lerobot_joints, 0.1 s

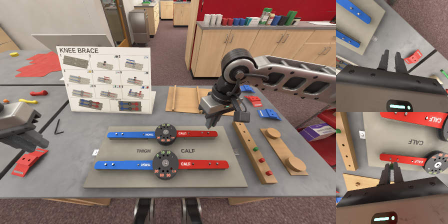R joints 85 47 -83 121 -91 95 -126, 363 -154 107, -1 0 -100, -34 94 0, 10. L joints 112 98 -98 138 -82 101 -116, 259 350 150, 0 0 -100, -39 92 0, 18. Torso joints 336. Base. Head 0 47. Camera 120 0 429, 68 0 -73, 0 -100 0
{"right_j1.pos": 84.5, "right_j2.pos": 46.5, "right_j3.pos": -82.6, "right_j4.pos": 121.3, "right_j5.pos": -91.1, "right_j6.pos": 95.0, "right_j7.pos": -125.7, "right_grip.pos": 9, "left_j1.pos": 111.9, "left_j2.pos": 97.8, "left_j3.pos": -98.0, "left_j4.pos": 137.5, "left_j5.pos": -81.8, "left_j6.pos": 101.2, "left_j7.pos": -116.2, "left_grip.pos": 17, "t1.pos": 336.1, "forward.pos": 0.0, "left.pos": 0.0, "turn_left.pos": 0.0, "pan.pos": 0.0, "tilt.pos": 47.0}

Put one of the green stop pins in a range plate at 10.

{"right_j1.pos": 85.5, "right_j2.pos": 34.5, "right_j3.pos": -83.8, "right_j4.pos": 115.4, "right_j5.pos": -91.4, "right_j6.pos": 94.6, "right_j7.pos": -126.8, "right_grip.pos": 0, "left_j1.pos": 111.9, "left_j2.pos": 97.8, "left_j3.pos": -98.0, "left_j4.pos": 137.5, "left_j5.pos": -81.7, "left_j6.pos": 101.2, "left_j7.pos": -116.3, "left_grip.pos": 17, "t1.pos": 336.0, "forward.pos": 0.0, "left.pos": 0.0, "turn_left.pos": 0.0, "pan.pos": 0.0, "tilt.pos": 47.0}
